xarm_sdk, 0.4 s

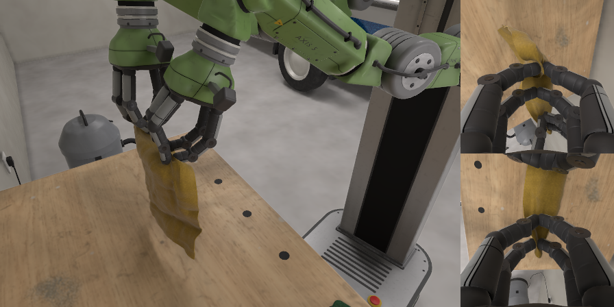R 708 -203 1092, 17 10 -98, 98 -8 16, 0, tips 18 -2 147, 18 7 148, -18 6 147, -18 -8 147. L 729 -103 1088, 44 -19 -88, 81 -36 47, 0, tips 18 11 145, 18 -3 141, -18 -4 142, -18 5 142. Camera 943 247 1364, -56 -59 -58, -71 70 -3
right.set_servo_cartesian([707.7, -202.6, 1092.3, 170.9, -6.6, 86.3])
right.set_gripper_position(0)
right.move_thumb(18.4, -2.3, 147.1)
right.move_index(18.4, 6.5, 148.5)
right.move_middle(-18.4, 6.2, 147.1)
right.move_ring(-18.4, -7.7, 147.2)
left.set_servo_cartesian([729.2, -103.4, 1088.2, 151.7, -0.4, 66.3])
left.set_gripper_position(0)
left.move_thumb(18.3, 11.4, 144.5)
left.move_index(18.4, -3.4, 140.7)
left.move_middle(-18.4, -4.4, 141.7)
left.move_ring(-18.4, 5.1, 141.6)

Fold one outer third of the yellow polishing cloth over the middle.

right.move_thumb(18.4, 29.4, 124.7)
right.move_index(18.4, -40.4, 111.6)
right.move_middle(-18.4, -36.3, 113.5)
right.move_ring(-18.4, 35.7, 113.7)
left.move_thumb(18.1, -14.1, 129.5)
left.move_index(18.4, 24.6, 122.3)
left.move_middle(-18.4, 24.5, 122.4)
left.move_ring(-18.4, -23.9, 122.3)
